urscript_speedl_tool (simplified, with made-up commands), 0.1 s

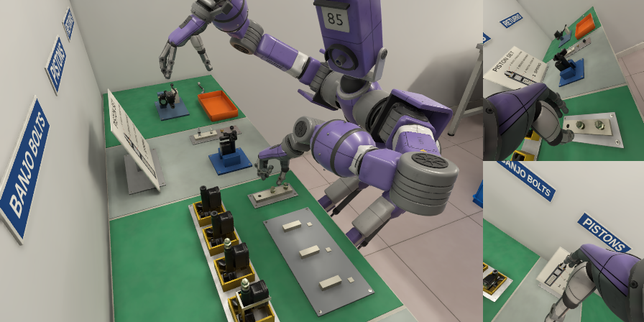R -159 309 845, 0 100 0, -94 0 -35, 96, tips 15 -12 123, 21 106 124, 4 106 125, -13 107 122. L 67 610 733, -9 99 -11, 78 1 -62, 33, tips 15 -23 125, 24 -71 125, 7 -71 125, -10 -40 66. Base. Camera 1491, -2 59 80, 100 4 0

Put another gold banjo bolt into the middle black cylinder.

right: speedl(in_tool([0.000, 0.000, 0.000, 0.00, 0.00, 0.00]), a=5)
right: rq_move(0)
right: set_thumb([0.000, 0.000, 0.000])
right: set_index([0.000, 0.000, 0.000])
right: set_middle([0.000, 0.000, 0.000])
right: set_ring([0.000, 0.000, 0.000])
left: speedl(in_tool([0.011, 0.002, 0.015, -0.03, -0.02, 0.01]), a=5)
left: rq_move(167)
left: set_thumb([0.000, 0.000, 0.000])
left: set_index([0.000, 0.000, 0.000])
left: set_middle([0.000, 0.000, 0.000])
left: set_ring([0.000, 0.000, 0.000])
set_base([0.000, 0.000, 0.00])
